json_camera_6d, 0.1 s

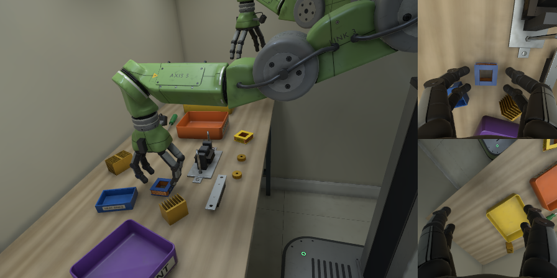R 161 -352 1018, 11 87 48, -77 38 -51, 126, tips 18 -74 147, 18 74 147, -18 74 147, -18 -74 147. L -124 96 657, 12 85 50, 96 4 -29, 63, tips 19 40 146, 18 -40 146, -18 -40 146, -18 40 146. Base. Camera 435, -11 -87 -49
{"right": {"position": [0.161, -0.352, 1.018], "rotation": [0.623, 0.316, -0.715, -0.774, 0.380, -0.506], "gripper": 0.126, "thumb": [0.018, -0.074, 0.147], "index": [0.018, 0.074, 0.147], "middle": [-0.018, 0.074, 0.147], "ring": [-0.018, -0.074, 0.147]}, "left": {"position": [-0.124, 0.096, 0.657], "rotation": [0.267, -0.518, 0.813, 0.956, 0.036, -0.291], "gripper": 0.063, "thumb": [0.019, 0.040, 0.146], "index": [0.018, -0.040, 0.146], "middle": [-0.018, -0.040, 0.146], "ring": [-0.018, 0.040, 0.146]}, "base": [0.000, 0.000, 0.000]}

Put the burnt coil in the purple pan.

{"right": {"position": [0.161, -0.352, 1.018], "rotation": [0.623, 0.316, -0.715, -0.774, 0.380, -0.507], "gripper": 0.126, "thumb": [0.018, -0.074, 0.147], "index": [0.018, 0.074, 0.147], "middle": [-0.018, 0.074, 0.147], "ring": [-0.018, -0.074, 0.147]}, "left": {"position": [-0.114, 0.047, 0.646], "rotation": [0.266, -0.516, 0.815, 0.956, 0.032, -0.292], "gripper": 0.064, "thumb": [0.019, 0.040, 0.146], "index": [0.018, -0.040, 0.146], "middle": [-0.018, -0.040, 0.147], "ring": [-0.018, 0.040, 0.146]}, "base": [0.000, 0.000, 0.000]}
